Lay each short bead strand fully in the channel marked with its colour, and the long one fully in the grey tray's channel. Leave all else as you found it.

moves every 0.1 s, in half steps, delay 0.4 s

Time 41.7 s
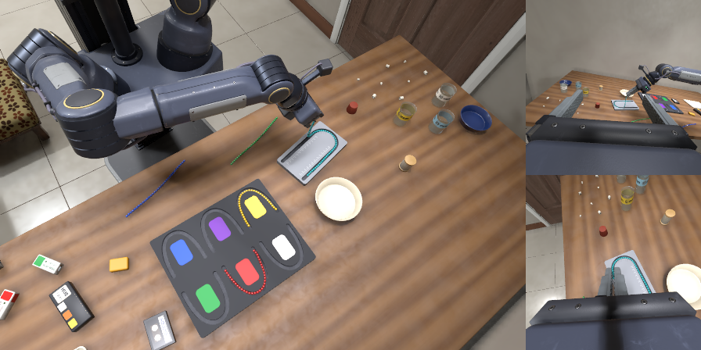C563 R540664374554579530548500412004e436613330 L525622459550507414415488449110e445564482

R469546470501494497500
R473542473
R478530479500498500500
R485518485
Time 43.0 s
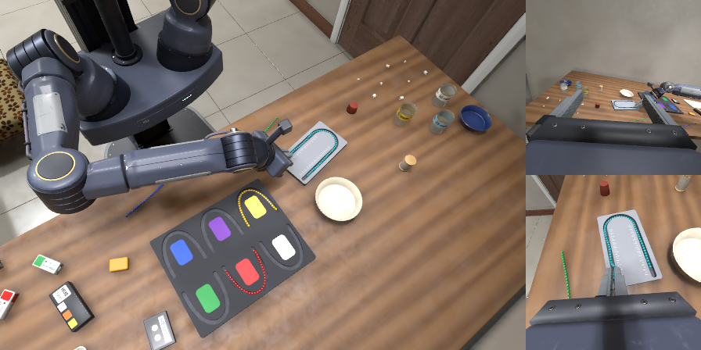C563 R525686359553574542562500422004e419634313 L525622459550507414415489449110e445564482

R498498496
R497504497
R495508498
R496508500
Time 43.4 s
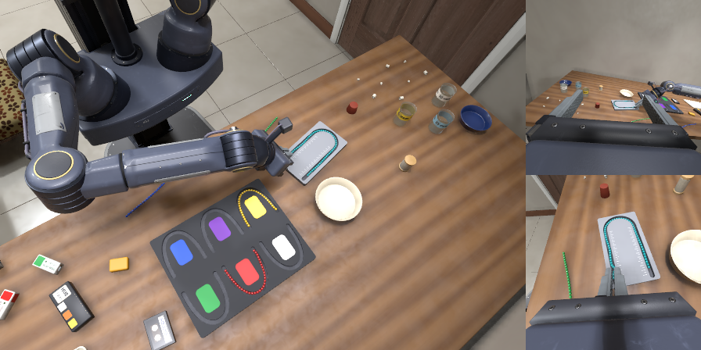C563 R525684359553574542562500422004e419633313 L525622459550507414415489449110e445564482

R498504501
R498502501
hold
hold
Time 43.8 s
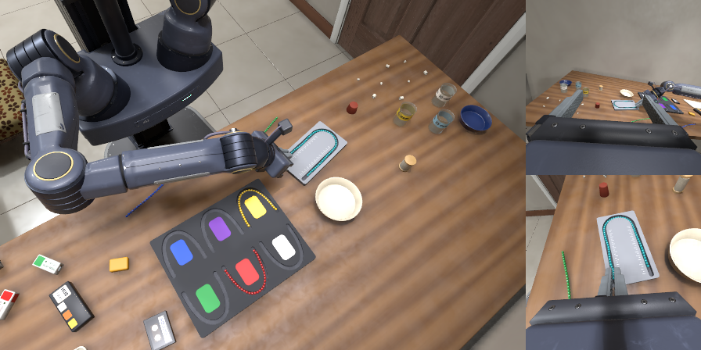C563 R524685358553574542562500422004e419633313 L525622459550507414415489449110e445564482

hold
R498498501500500500514
hold
hold
